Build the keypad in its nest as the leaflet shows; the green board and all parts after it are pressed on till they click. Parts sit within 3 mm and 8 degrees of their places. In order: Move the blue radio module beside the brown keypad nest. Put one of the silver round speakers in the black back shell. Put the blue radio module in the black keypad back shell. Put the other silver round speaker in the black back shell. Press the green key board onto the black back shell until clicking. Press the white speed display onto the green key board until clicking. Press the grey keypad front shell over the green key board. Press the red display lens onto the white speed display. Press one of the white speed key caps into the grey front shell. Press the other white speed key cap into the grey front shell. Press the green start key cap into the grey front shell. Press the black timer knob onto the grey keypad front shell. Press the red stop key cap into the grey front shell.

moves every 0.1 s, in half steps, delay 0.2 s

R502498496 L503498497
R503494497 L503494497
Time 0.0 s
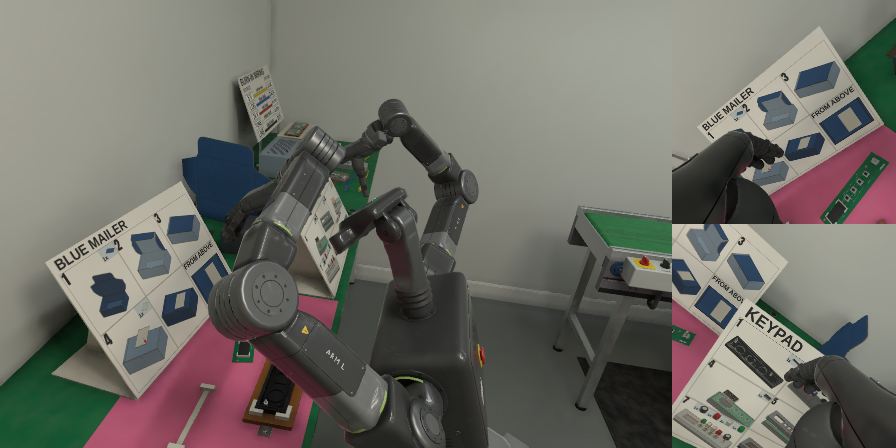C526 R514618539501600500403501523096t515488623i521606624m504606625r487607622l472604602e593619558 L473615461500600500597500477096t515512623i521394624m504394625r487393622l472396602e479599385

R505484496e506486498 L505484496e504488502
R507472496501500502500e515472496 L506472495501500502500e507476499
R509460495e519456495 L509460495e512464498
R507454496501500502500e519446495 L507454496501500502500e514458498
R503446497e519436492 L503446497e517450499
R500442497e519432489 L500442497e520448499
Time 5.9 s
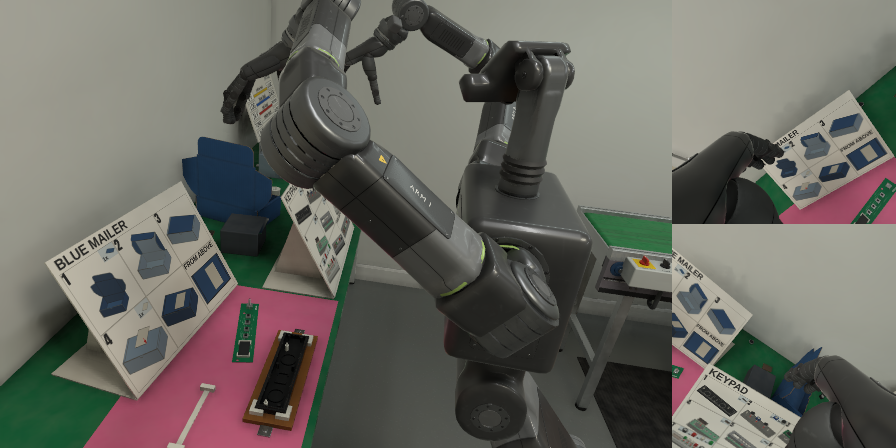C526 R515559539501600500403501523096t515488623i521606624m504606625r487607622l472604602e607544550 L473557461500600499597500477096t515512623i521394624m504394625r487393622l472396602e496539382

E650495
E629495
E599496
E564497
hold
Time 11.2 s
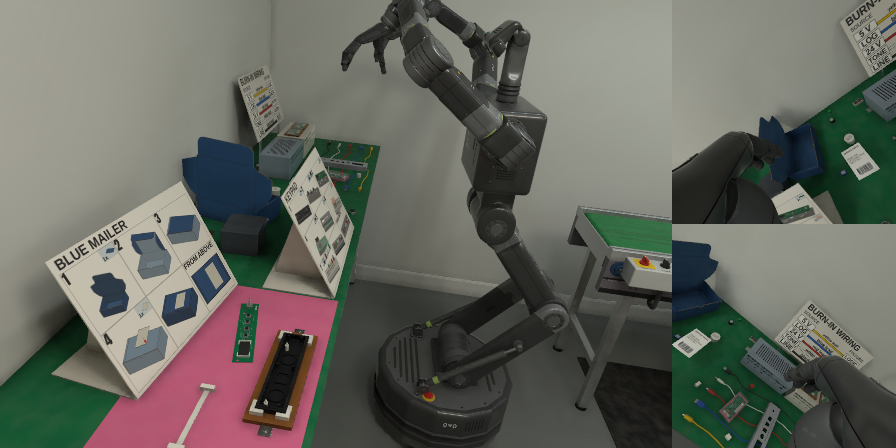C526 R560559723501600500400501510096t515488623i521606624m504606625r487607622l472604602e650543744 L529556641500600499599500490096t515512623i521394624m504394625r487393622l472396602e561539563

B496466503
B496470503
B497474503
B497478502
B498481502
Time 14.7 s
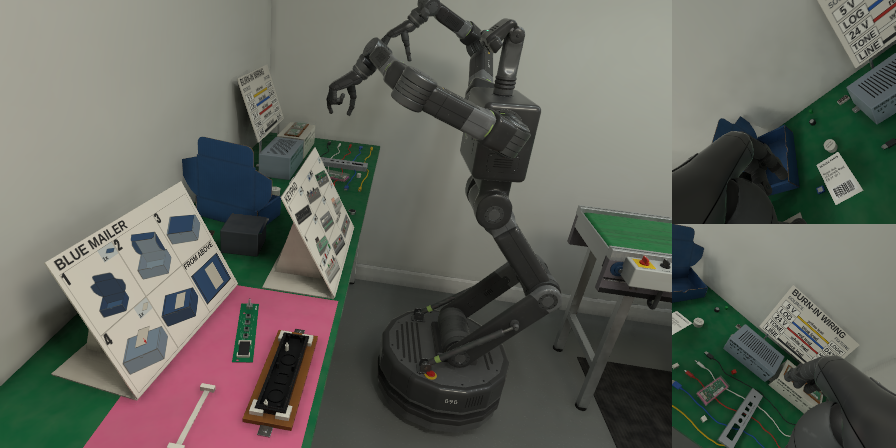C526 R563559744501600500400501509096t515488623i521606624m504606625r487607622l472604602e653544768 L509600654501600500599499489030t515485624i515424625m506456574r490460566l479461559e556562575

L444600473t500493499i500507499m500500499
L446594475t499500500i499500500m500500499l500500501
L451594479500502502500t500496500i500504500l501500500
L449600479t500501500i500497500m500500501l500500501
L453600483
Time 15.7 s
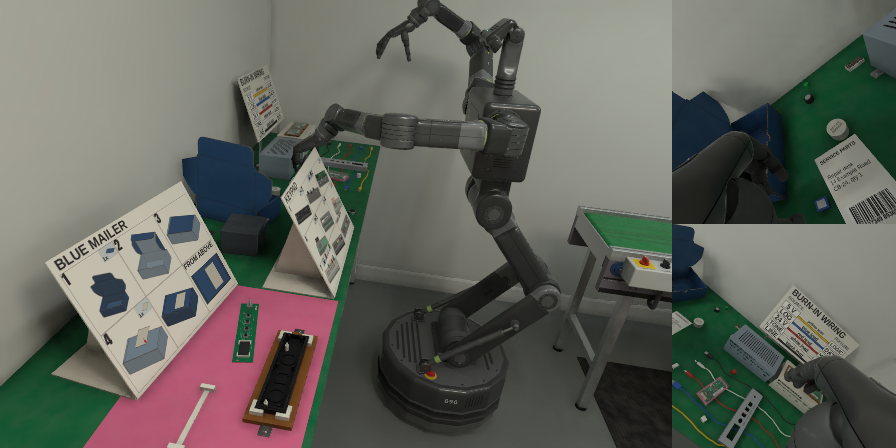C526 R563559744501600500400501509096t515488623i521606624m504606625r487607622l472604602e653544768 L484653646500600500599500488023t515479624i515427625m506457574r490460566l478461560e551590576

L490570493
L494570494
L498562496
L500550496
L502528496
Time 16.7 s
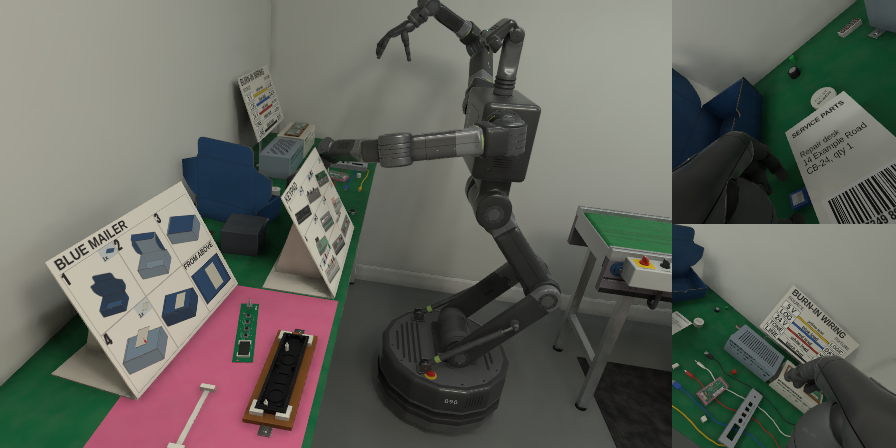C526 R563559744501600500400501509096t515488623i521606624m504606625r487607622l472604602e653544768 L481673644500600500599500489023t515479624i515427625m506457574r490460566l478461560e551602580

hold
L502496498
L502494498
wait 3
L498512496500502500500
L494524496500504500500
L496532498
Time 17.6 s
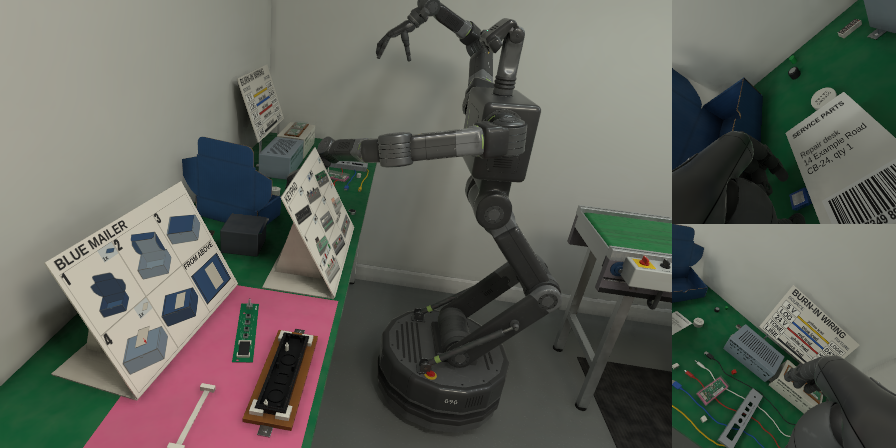C526 R563559744501600500400501509096t515488623i521606624m504606625r487607622l472604602e653544768 L481673644500600500599500488023t515479624i515427625m506457574r490460566l478461560e551602580

L498526498
L502516498
hold
hold
hold
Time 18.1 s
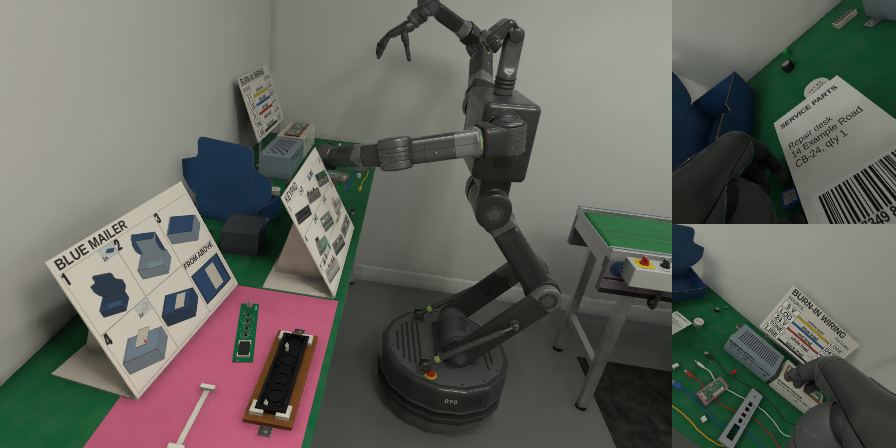C526 R563559744501600500400501509096t515488623i521606624m504606625r487607622l472604602e653544768 L480679644500600500599500487023t515479624i515427625m506457574r490460566l478461560e552605582

Lt500498500i500502500
Lt500492500i500507500
Lt500489500i500511500
Lt500498500i500502500l501500499
Lt501493498i501507498m500500498r500500498l501500498
Lt500498500i500503500m500499500r500500501l501500500
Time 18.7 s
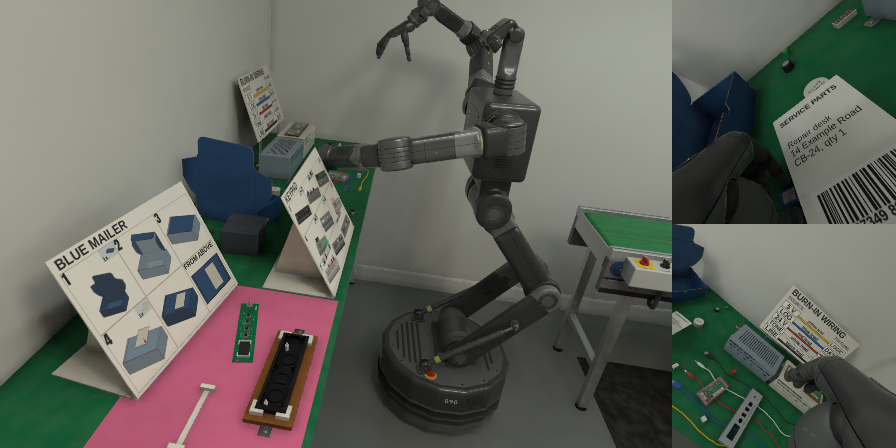C526 R563559744501600500400501509096t515488623i521606624m504606625r487607622l472604602e653544768 L480679644500600500599500487011t515472624i516434625m506457574r490460566l479461560e552605582

Lt500498501i500502501r500500501
Lt499504501i499497501m500500501r500500501l500500501
Lt500494499i500506498m500500499r500500499l500500499
Lt501486496i502514496m500500497r500500497l500500497
Lt500499500i500501500m500501500r500499500l500499500
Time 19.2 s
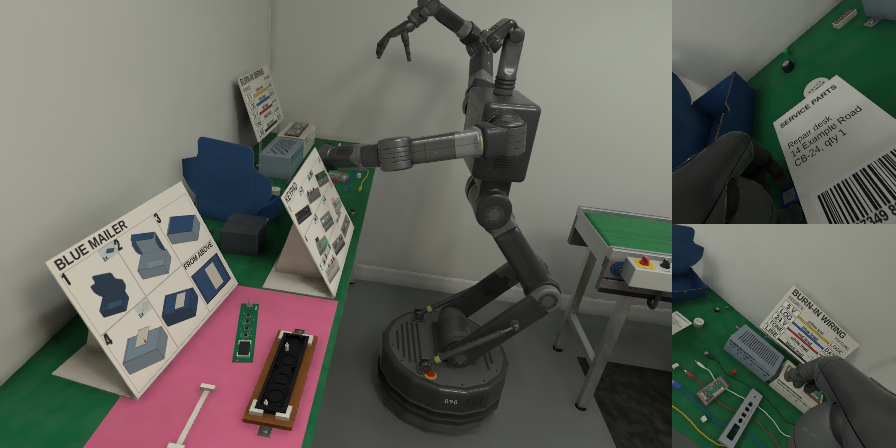C526 R563559744501600500400501509096t515488623i521606624m504606625r487607622l472604602e653544768 L480679644500600500599500487009t515470624i515437625m506456574r490460566l479461560e552605582

Lt500498500i500502500m500500501r500500501l500500501
Lt501492498i501508498m500500499r500500499l500500499
Lt501487496i502512496m500500497r500500497
Lt501489497i502510497m500500497l501500497
L500492500i501509497m500500497r500500497l501499497
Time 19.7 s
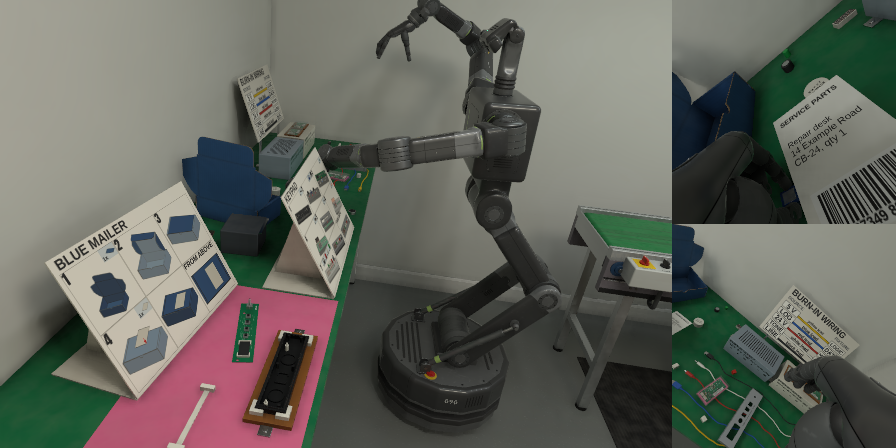C526 R563559744501600500400501509096t515488623i521606624m504606625r487607622l472604602e653544768 L480679644500600500599500487005t515467624i516439625m506456571r490460563l478461557e552605582

L500484500t501492498i501508498m500500497r500500497
L500470500t500493498i500507498m500500497l500499498
L502462498i500506498m500500497r500500497l500500498
L502458498t500495499i500505499m500500497r500499497l500500498
L502458498r500499498l500499498
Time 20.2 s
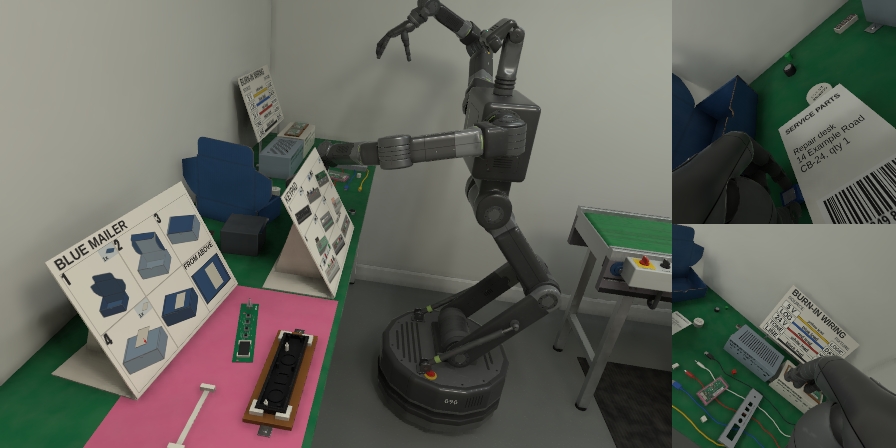C526 R563559744501600500400501509096t515488623i521606624m504606625r487607622l472604602e653544768 L480673644500600500599500487005t515468624i515439625m507456567r490460559l479460554e551603581

L502472498t501496499i501504499r500498500l500499500
Lt500497499m500500501r500499501l500500501
Li500503499m500500502r500500502l500501502
Lt500498499i500502499m500500503r500501502l501501502
Lt500497499m500500503r500501502l501501502
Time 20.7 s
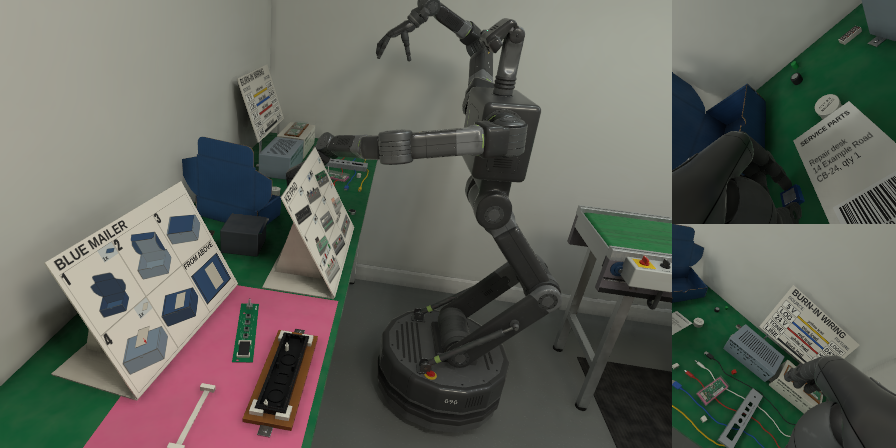C526 R563559744501600500400501509096t515488623i521606624m504606625r487607622l472604602e653544768 L480669644500600500599500487006t515468624i516439625m507456566r490458559l478460554e551600580

Rm500499500 Li500503499
Ri498500500m500485500r500492501l500499501
Ri496500500m500453485r500462496l502480507
Ri495500500m501445465r502437471l505448498
Rm502458453r502447450l507438471
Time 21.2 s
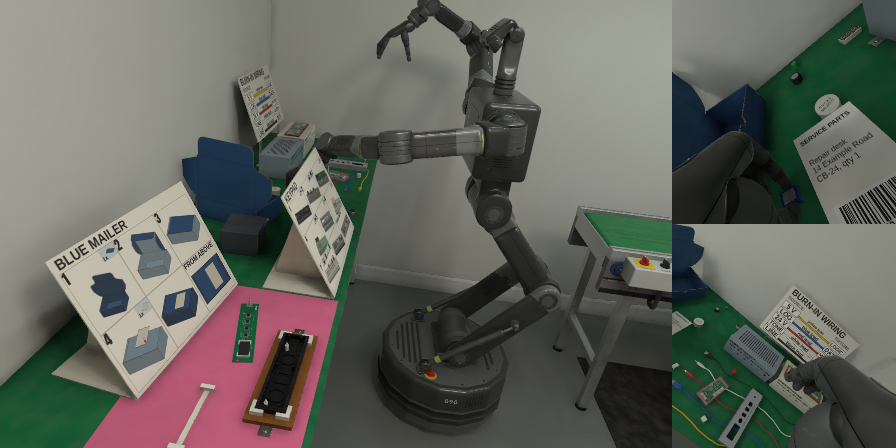C526 R563559744501600500400501509092t515488623i519606624m504586624r487593623l472599605e653544768 L480669644500600500599500487006t515468624i515438625m507456569r490459561l479461556e551600580

Ri498500500m502482464r502474451l505459452
Rr501495473l502486462
Rl500500482
hold
R503516492500494500500t500505501i500495501r500501498 L512484495t500493499i501508498
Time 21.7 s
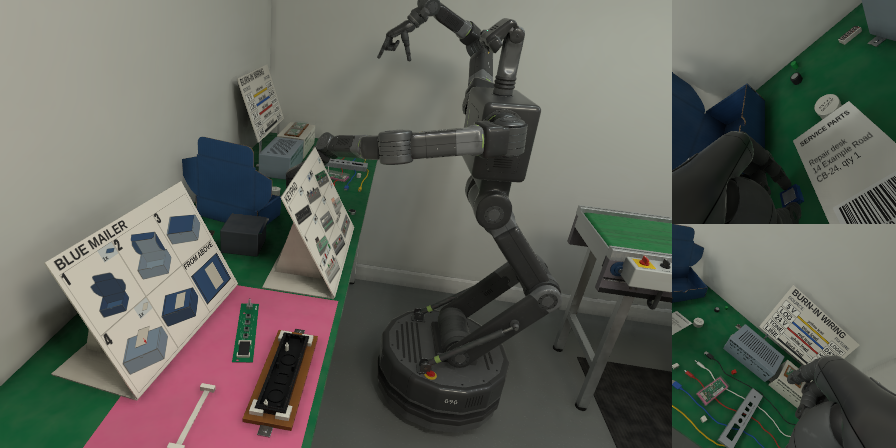C526 R563559744501600500400501509071t515488623i516605624m506543575r490540568l478538561e653544768 L480669644500600500599500487006t515468624i515438625m507456569r490459561l479461556e551600580

R505548486500484500500t500511501i500489501 L529460490t501487497i502513496m500500498r499499499l500499499
R509580481500472500500t500512501i500489501 L549436487t502483495i503516494m500500497r499499498l500499498
R511594479500466500500t500513500i500488500 L563420488r500500497
R511600479500464500500t500512500i500487500 L571414489i503516494m500500497r500499497l500499498
R511604477500462500500t500513500i500487500 L573410487m500500497l500499498
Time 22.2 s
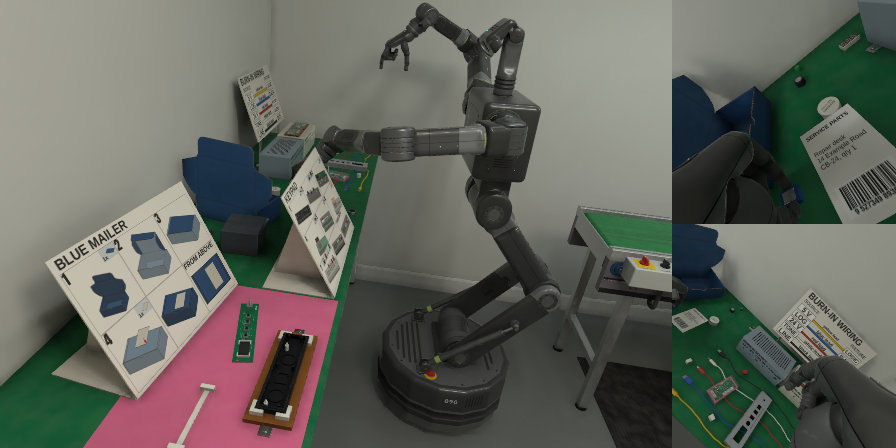C526 R564575740501600500401501489048t515503624i516590625m506543575r490541566l478539560e652555775 L490656642499600500599501487004t515467624i516440625m507456567r490459559l479460554e552593571

R510606475500462500500t500503500i500497500 L577412483r500499498l500499498
R510608471500462500500t500507500i500495500m500500499l501501499 L581412477500502498500
R506606462500464500500t500501500i500498500 L580414473500504498500m500499499r500499498
R497604448500466500500t500504500i500495500 L576418471500508498500
R488598437502472500500t500503500i500496500e465578492 L572422461500514498500
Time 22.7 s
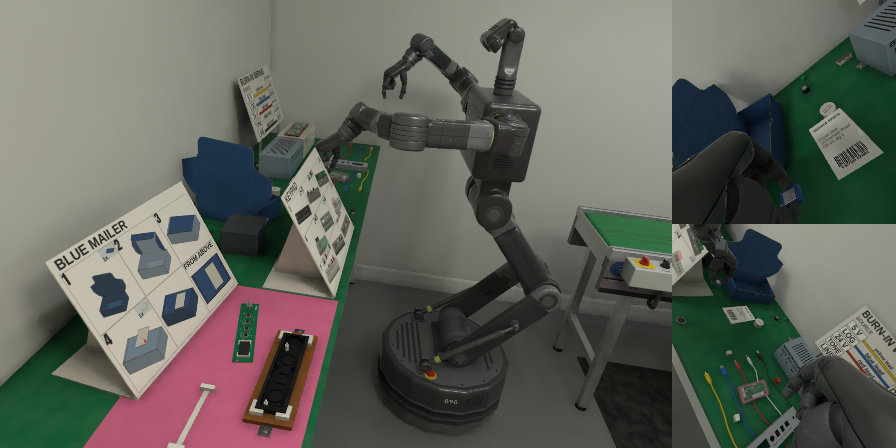C526 R566602733500600500409500458033t515513624i516580625m506543574r490541566l479539559e642591783 L509635637499600500599501485005t515467624i516440625m507456563r490457556l478458551e556581558

R481584423502476500500t500504500m500500501e455554489 L571428447500518498500
R474570411500480500500t500502500i500497500e429564481 L570432433500522498500
R468558406500482502500t500509499i500491499m500500498r500500498l500500499e408574468 L564440428500526498500
R466558404500484500500t500501500i500499500m500501500r500499500l500499500 L553448418500528498500
R468558406500484500500i500503500 L542456405500528498500
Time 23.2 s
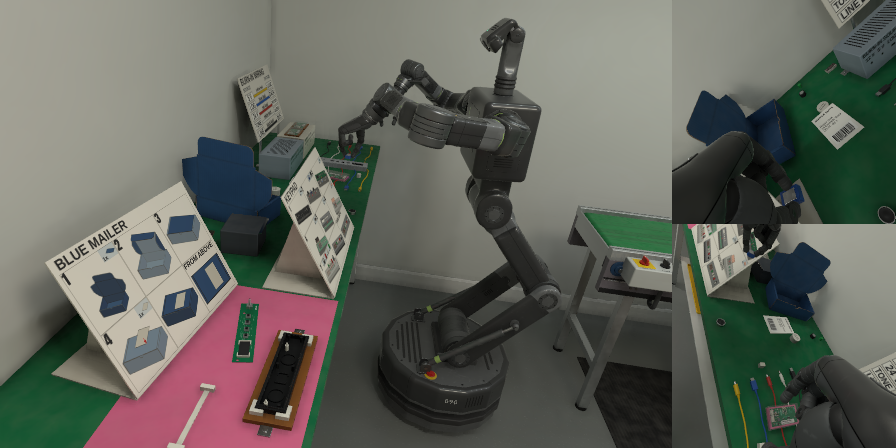C526 R559622713500600501419501441022t515520624i516571625m506543573r490541565l479539559e627610779 L525619623499600500595501468005t515467624i516440625m507455563r490457556l478458551e568574540

R470560406500484500500m500500501r500500501l500500501 L532464404500526498500
R470564404500484502500i499502500 L523472416500520498500
R466564404500484502500 L513480445500514498500
R462562406498484500500 L504490476
R462558412498484500500
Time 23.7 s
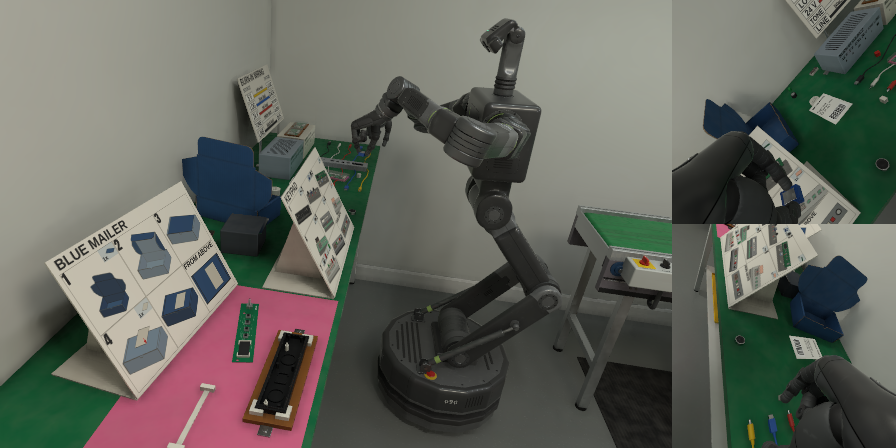C526 R551636692501600501427501432027t515517624i515576625m506543574r490540566l479539560e606626765 L531612604500600500588500453005t515467624i516440625m507455563r490457556l478458551e586577522

R464558414500484502500
R467554416500486502500
R468552414500486502500
R468552414498486500500
R469554418498488502500 Lt503483495i502515495
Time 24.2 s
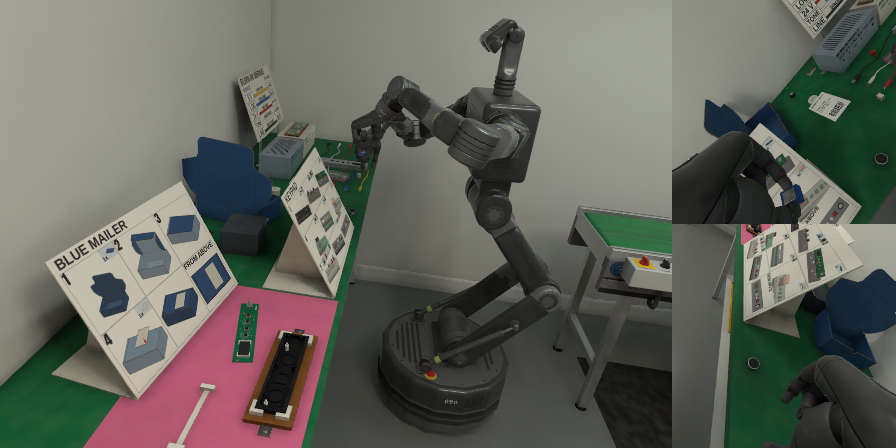C526 R541652667501600501438501422027t515517624i515576625m506543574r490540566l479539560e594636748 L531612604500600500588500452005t515467624i516440625m507455563r490457556l478458551e587577522

R471554426498492502500
R476552435500494502500
R476550443
R475546450
R477540455498500500500
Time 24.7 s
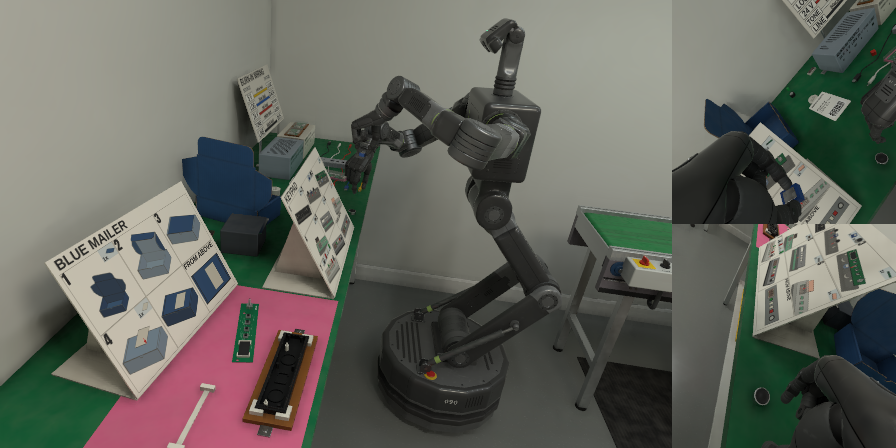C526 R533666650501600501443502418027t515517624i515576625m506543574r490540566l479539560e587642733 L531612603500600500588500452004t516466624i516439625m507455563r490457556l478458551e587577522

R482532465
R491520479
R497508492
hold
R502498502
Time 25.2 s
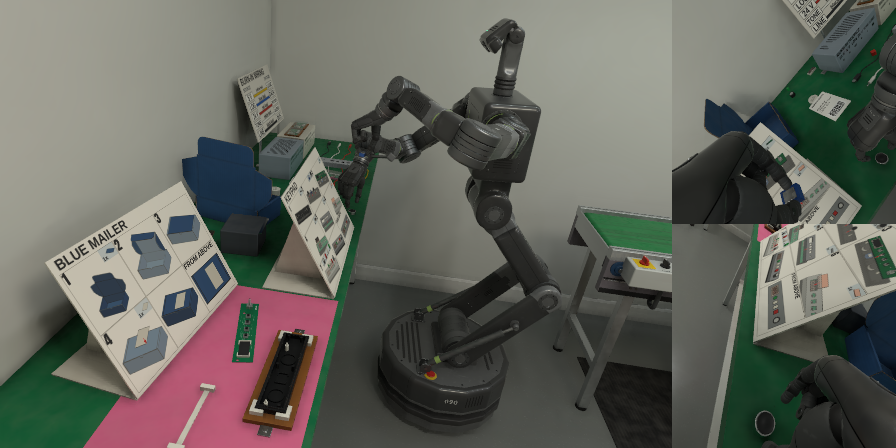C526 R530672643501600501443501418027t515517624i515576625m506543574r490540566l479539560e586644725 L531612603500600500588500452004t516466624i516439625m507455563r490457556l478458551e587577522

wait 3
R502496502
R502496504 L502498504
R502496504
hold
hold
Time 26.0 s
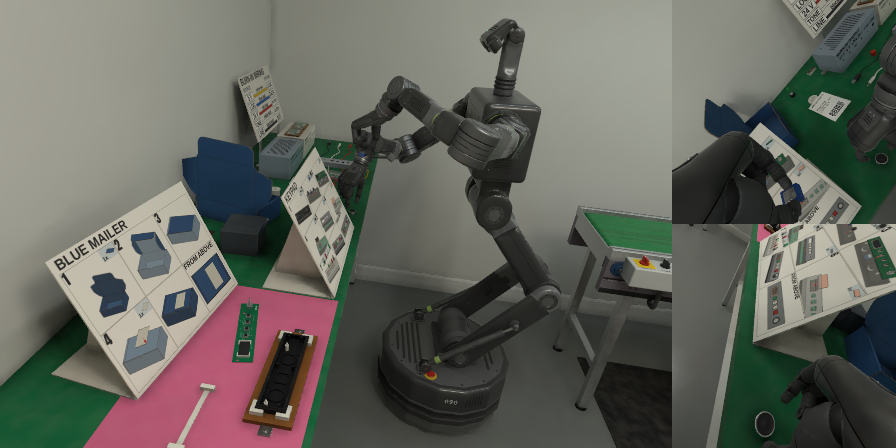C526 R530672643500600501443501418027t515517624i515576625m506543574r490540566l479539560e586644725 L531612604500600500588500452004t516466624i516439625m507455563r490457556l478458551e587577522

R504512500
R506528500
R508538499
R506534500
R504522500
Lt501485495i502517494
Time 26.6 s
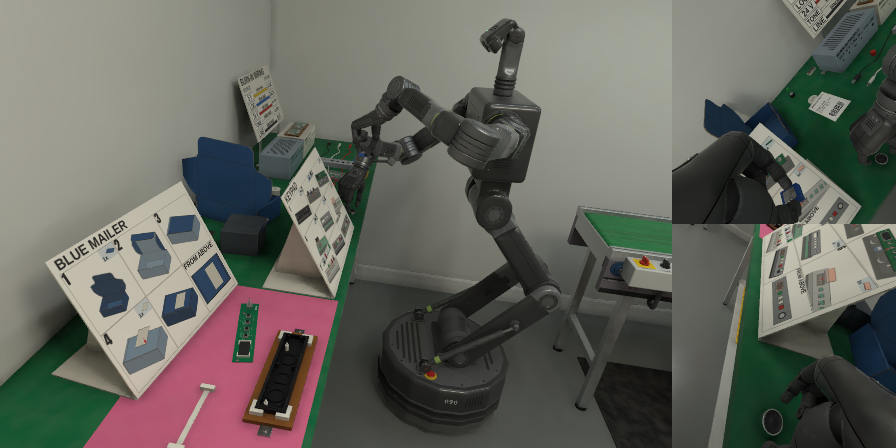C526 R530678643501600501443501418027t515517624i515576625m506543574r490540566l479539560e588646725 L531612604500600500588500452004t516466624i516439625m507455563r490457556l478458551e587577522

hold
hold
Rt500506500i500495500
Rt500512500i500490500
R504498502t500513500i500489500
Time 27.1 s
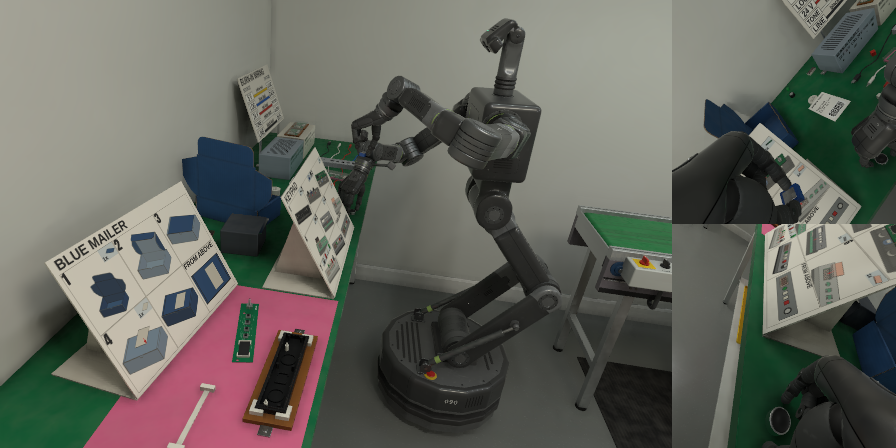C526 R530679643500600501443501418027t515517624i515575625m506543574r490540566l479539560e588647725 L531612604500600500588500452004t516466624i515439625m507455563r490457556l478458551e587577522

R504492500t501504500i501497500
R502482500t501509498i501492498m500500498r500500498l500500498
R500470500t501512496i502487496m500500497r500500497l501500497
R502460502t501514496i502486496m500500497
R502456504t500508498i501491498m500500497r500500497l501501497
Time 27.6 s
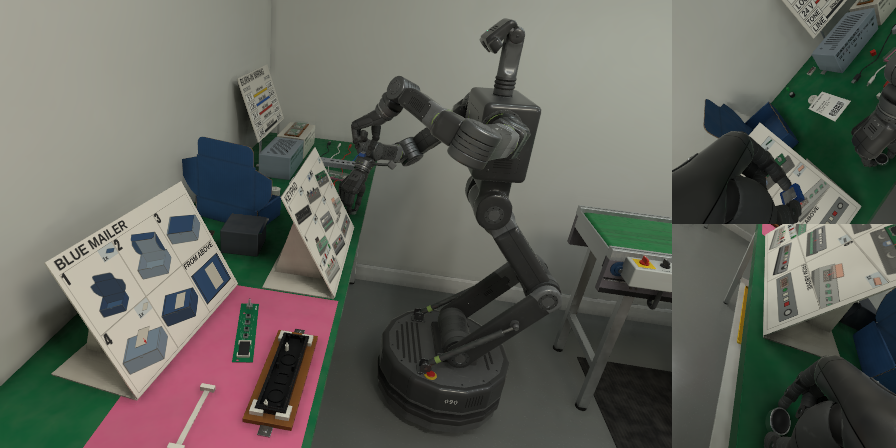C526 R531677642500600501443501418012t515528624i515566625m506543573r490540565l478539559e587646725 L531612604500600500588500452004t516466624i515439625m507455563r490457556l478458551e587577522

R502464504t500504499i501495499m500500497r500500497
R502480504m500500497l500500498
R502492502m500500497r500500497l500500498
Rm500500497r500501498
hold
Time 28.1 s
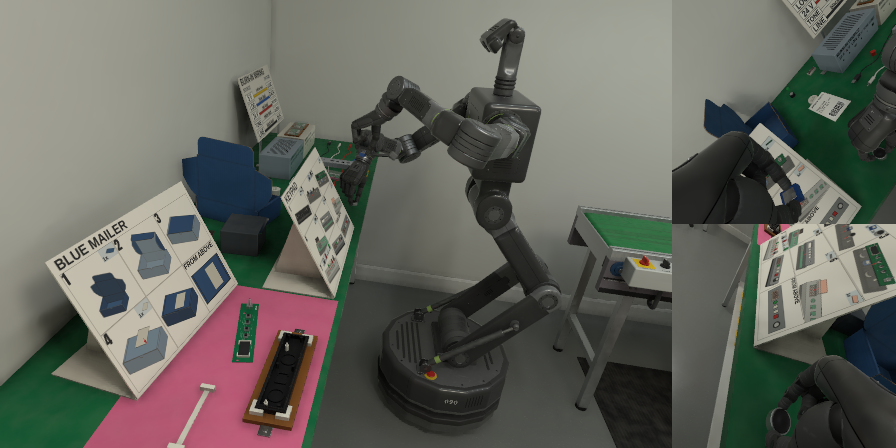C526 R531670643500600501443501418012t515527624i516566625m507543568r490540560l479540554e585644725 L531612604500600500588500452004t516466624i515439625m507455563r490457556l478458551e587577522

R502496506m500501499r500501499l500501499
R504478532
R508458562500502500500
R513438583500510500500
R520430591500518500500t501506499r500501499
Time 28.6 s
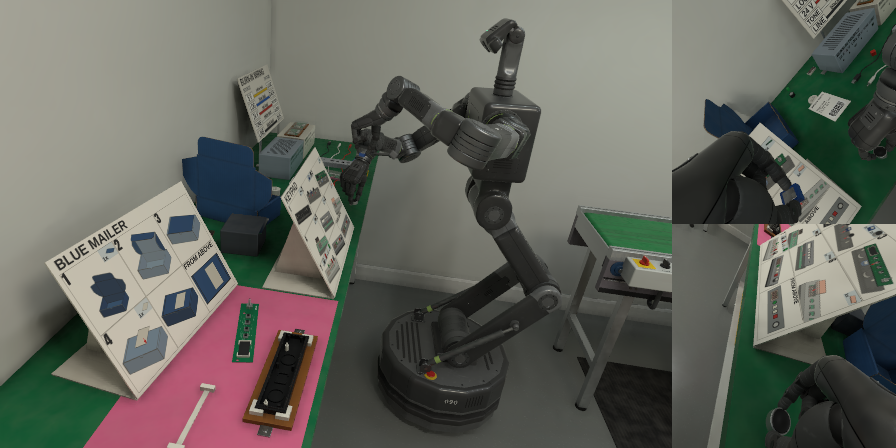C526 R531667646500600501443501418012t515527624i516566625m507544565r490541558l478541553e586642730 L531612603500600500588500452004t516466624i515439625m507455563r490457556l478458551e587577522

R522428595500526500500t501508499i500493499m500500499l500500499
R522430595500530500500t501509498i501491498m500500498r499501498
R520430595500532498500t501510498i501490498l500501499
R520430593500530498500t501511497i502488497l500501499
R520432595500532500500t501513496i502487496m500501499r500501499 Lt500485495
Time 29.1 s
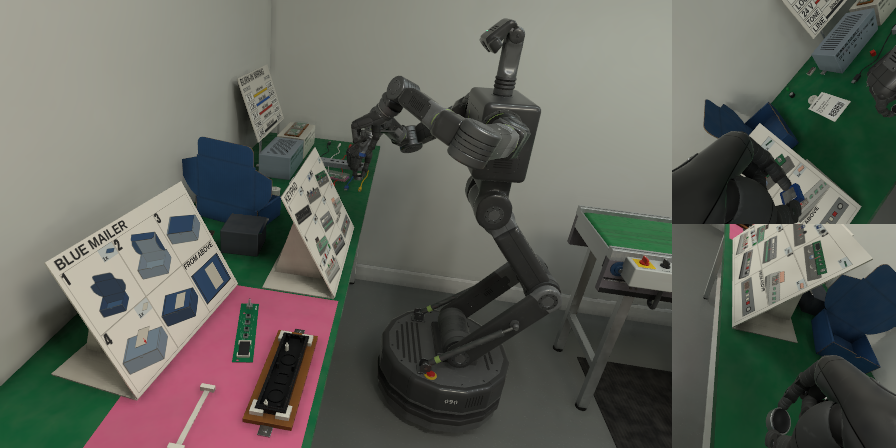C526 R537649671500600500426500432012t515528624i515566625m507544564r490542557l478541552e592636746 L531612604500600500588500452004t516466624i515439625m507455563r490457556l478458551e587577522

R524434597500534500500
R528434596500534498500t501514497i502486496
R530434592500534498500
R525444579502530498500
R518458561502522498500
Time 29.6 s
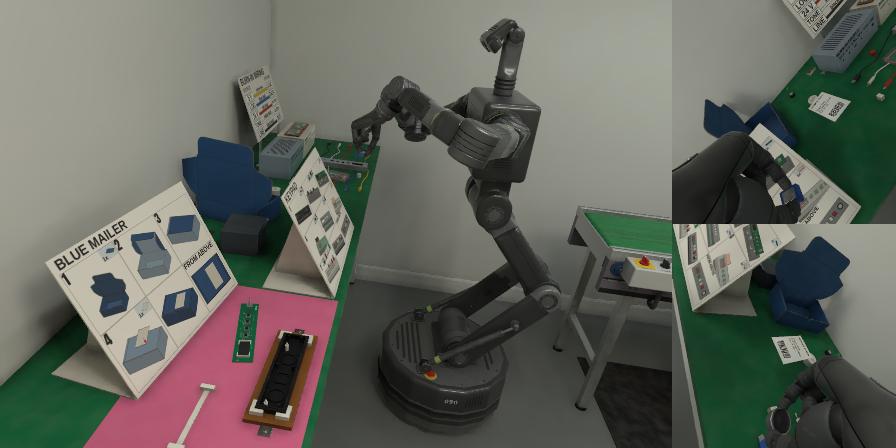C526 R543632695500600500410500456012t515528624i516565625m507545563r490543556l478542551e601627761 L531612604500600500588500452004t515466624i515439625m507455563r490457556l478458551e587577522

R510478533500512500500
Rt501509498i501490498
Rt501505499i501494499
R500498498m500499501r500500501
Rr500499501l501499501
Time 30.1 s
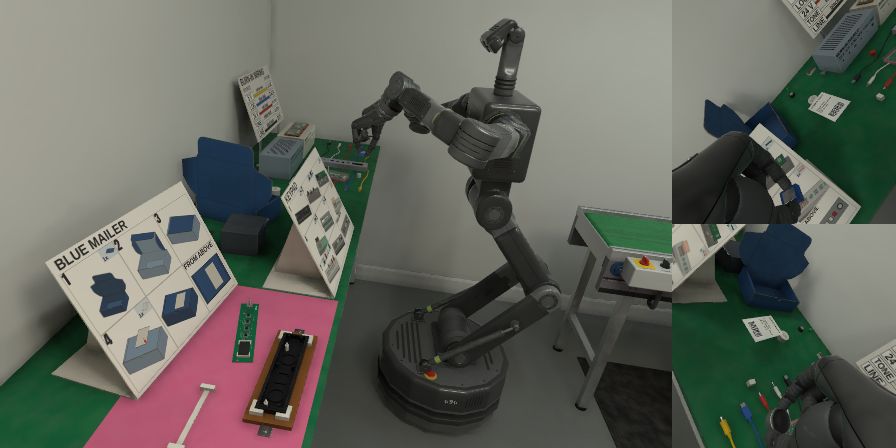C526 R546627703500600500406500465012t515528625i515566625m507545563r490543556l478542551e605623766 L531612604500600500588500452004t515466624i515439625m507455563r490457556l478458551e587577522

Ri500494498m500499502
hold
B500502500
B501507500
B502513501
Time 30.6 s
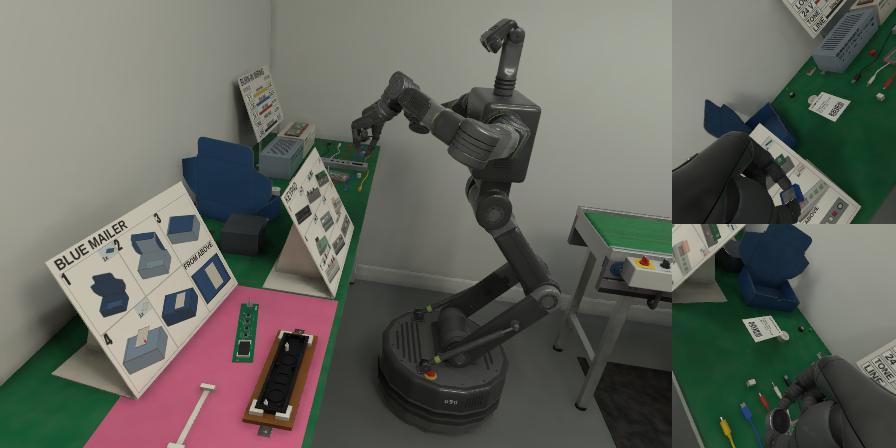C526 R545627703500600500406500465012t516528625i515566625m507544565r490542557l478541552e604623765 L531612604500600500588500452004t515466624i515439625m507455563r490457556l478458551e587577522

B502518501
B502523501
B503528501
B504533501
B505538502
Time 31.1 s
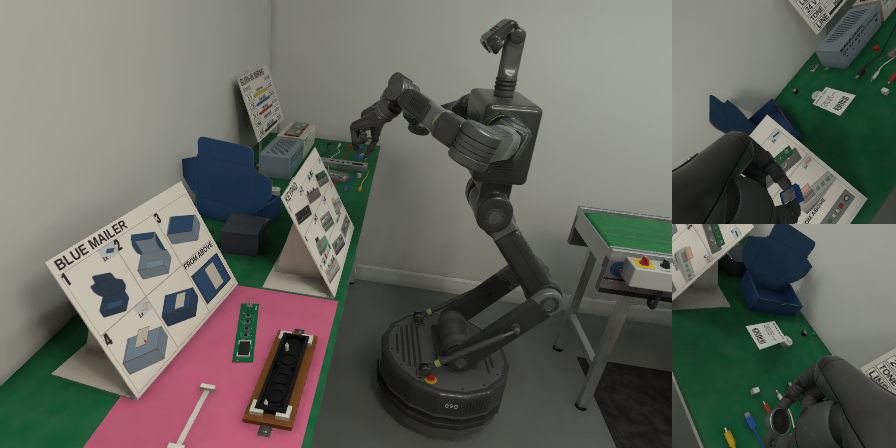C526 R543627693500600500406500465012t516528625i515566625m507544565r490542557l478541552e602623755 L529612594500600500588500452004t515466624i515439625m507455563r490457556l478458551e585577512

R500498498 B505543502
Rt499506498r500500501 B505547502
B506551502
B506554502
B507557502
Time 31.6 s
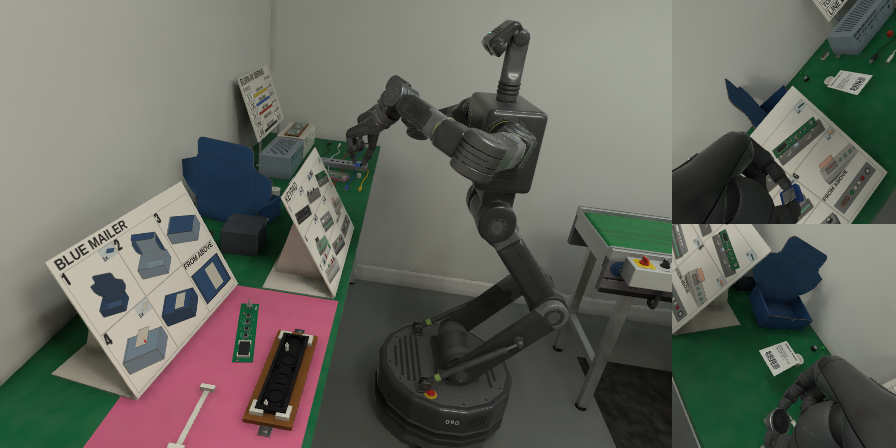C526 R539627673500600500407500464012t515528624i515566625m507544565r490542558l478541552e597623733 L525612574500600500588500453004t515466624i515439625m507455563r490457556l478458551e582577490

B507562502
B507564503
B507567503
B508569503
B509571503
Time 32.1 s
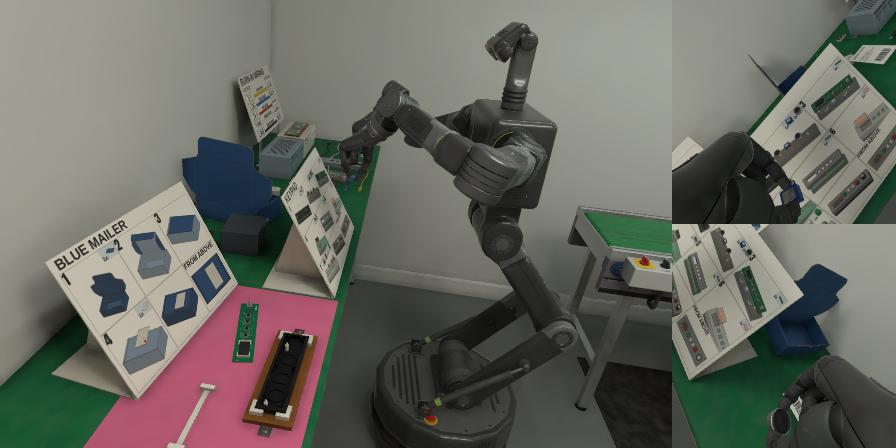C526 R533627642500600500407500464012t515528624i515566625m507544565r490542558l478541552e590623702 L520612543500600500589500454004t515466624i515439625m507455563r490457556l478458551e577577458

B509571503
B508572503
B508574503
B508574503
B509574503
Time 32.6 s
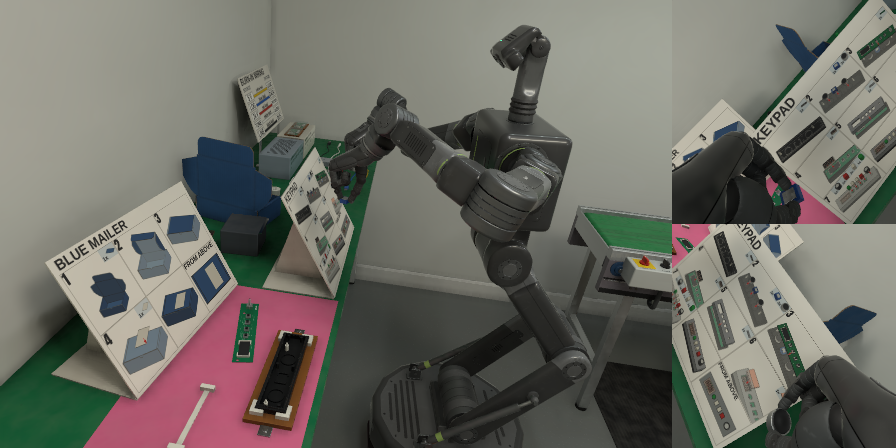C526 R525627604500600500407500463012t515528624i515566625m507544565r490542558l478541552e582623665 L514612505500600500589500455004t515466624i515439625m507455563r490457556l478458551e571577421

B508573503
B508572503
B508572503
B508569503
B508567503
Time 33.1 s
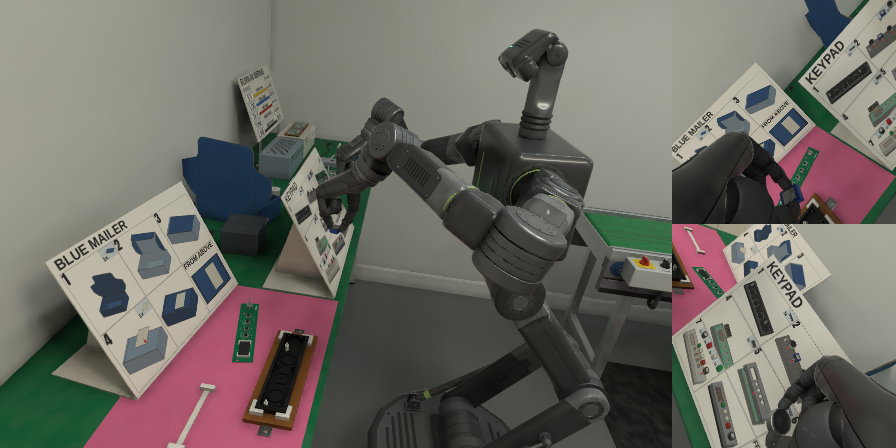C526 R518627562500600500408500462012t515528624i515566625m507544565r490542558l478541552e574623627 L507612463500600500590500456004t515466624i515439625m507455563r490457556l478458551e566577383

B508564503
B507561502
B507559502
B506555502
B506552503
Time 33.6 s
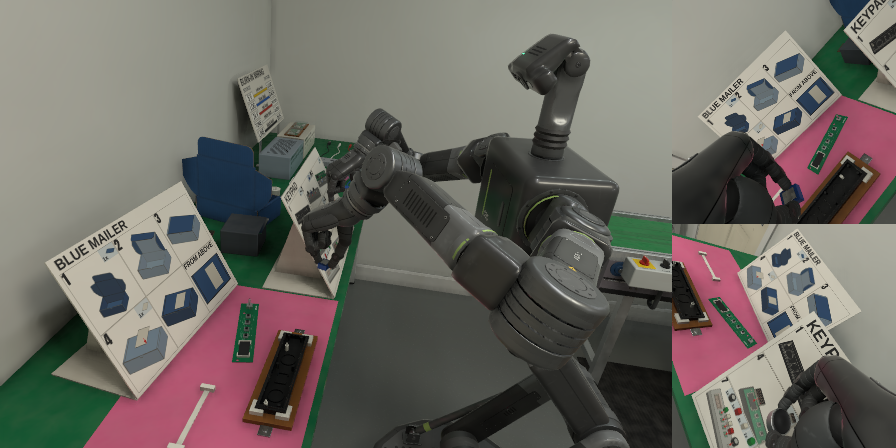C526 R513627531500600500408500461012t515528624i515566625m507544565r490542558l478541552e568623594 L503612432500600500590500456004t515466624i515439625m507455563r490457556l478458551e562577350

B505548502
Rt501506499 B505544502
B505539501
B504534501
B503529501
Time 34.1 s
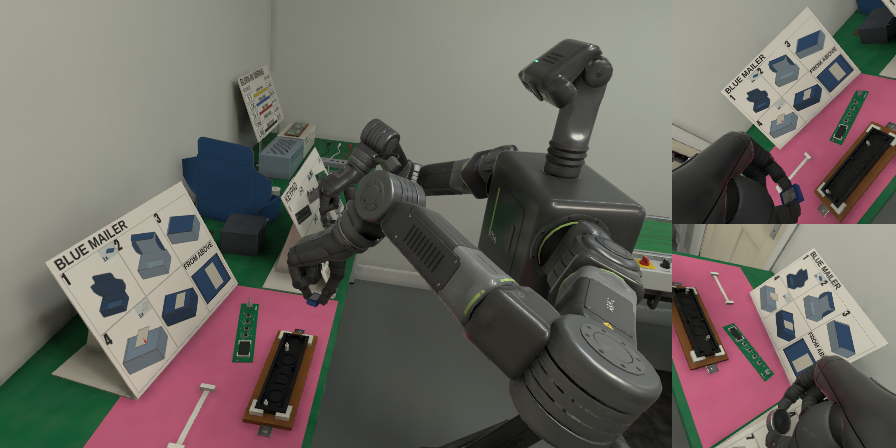C526 R508627503500600500408500460012t515528624i515566625m507544565r490542558l478541552e564623570 L499612404500600500590500457004t515466624i515439625m507455563r490457556l478458551e560577326

B503524501
B503519501
B502514501
B501509501
hold
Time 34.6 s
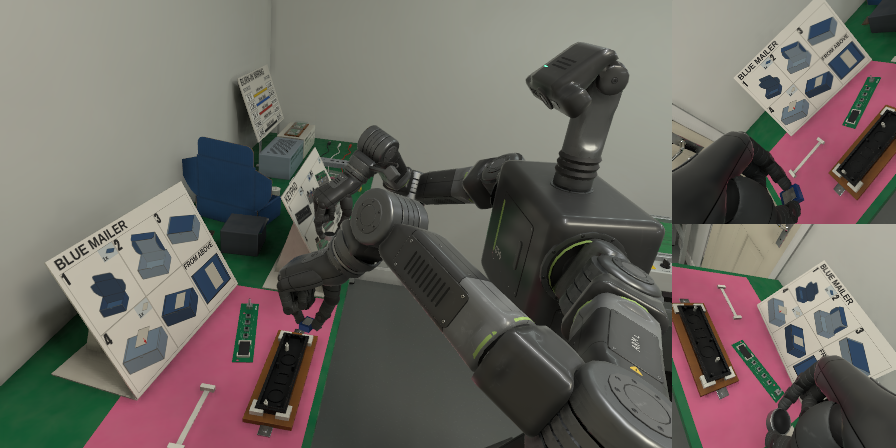C526 R506627492500600500408500460012t515528624i515566625m507544565r490542558l478541552e561623558 L498612392500600500591500457004t515466624i515439625m507455563r490457556l478458551e558577314

hold
hold
hold
hold
hold
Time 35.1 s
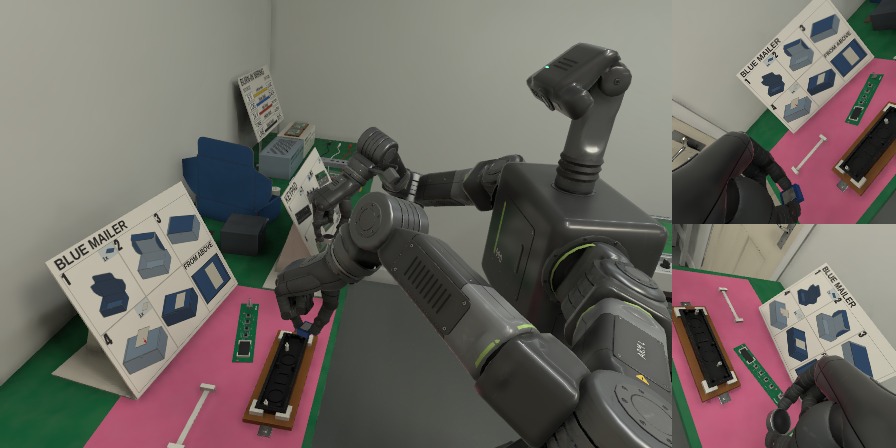C526 R506627491500600500408500460012t515528624i515566625m507544565r490542558l478541552e561623557 L498612392500600500591500458004t515466624i515439625m507455563r490457556l478458551e558577313

R498512486500490500500 L488524498500498500500
R496526472500478500500 L476552498500494502500
R492538458500470500500 L466582496500492502500
R488542450500466500500 L464596494500492502500
R486546446500464500500 L464602492500492502500
